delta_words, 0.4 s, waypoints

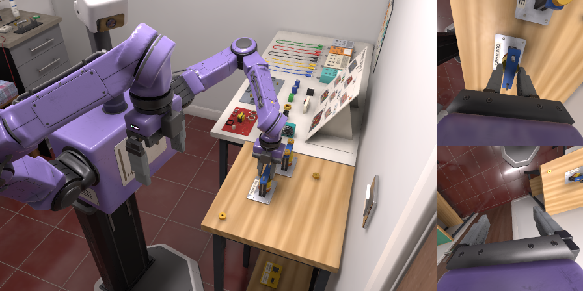R -108 450 499, 0 100 0, 52 0 86, 94. L 158 849 879, 0 100 0, 93 0 -37, 32. Base. Camera 941, 0 64 77, 100 0 0

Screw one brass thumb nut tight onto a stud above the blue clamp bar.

R right 0 L left 5 up 21 near 4 ccw 3 open 15 B500500500
